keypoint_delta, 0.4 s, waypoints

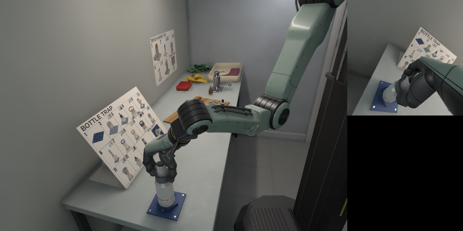R -81 473 504, 1 100 1, -80 0 60, 48, tips 20 22 149, 31 89 150, 9 90 150, -14 51 68. Base. Camera 617, -5 47 88, 100 10 0

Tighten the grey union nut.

R501500501519501537476500458t499496500i500503500m500504500r500498506 B500500500
